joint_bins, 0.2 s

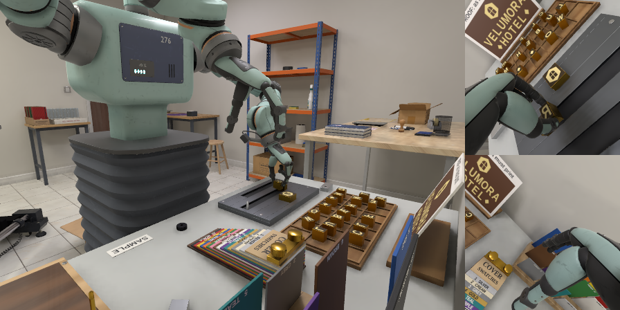R joints 100 52 -97 118 -147 82 -104, 468 -85 250, 0 0 -100, 100 0 0, 81, tips 13 -10 103, 18 89 104, 3 90 105. L joints 21 67 -58 131 39 -80 99, 323 248 48, -11 1 -99, -99 0 11, 11, tips 13 -23 104, 13 -56 105, 6 -37 53. Torso joints 321. Base. Camera 713 -421 303, -64 74 -22, 76 65 0

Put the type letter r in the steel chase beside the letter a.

128 128 128 128 128 128 128 255 128 128 128 128 128 128 128 128 128 127 127 128 126 127 128 130 0 128 128 128 128 128 128 128 128 128 128 128 128 128
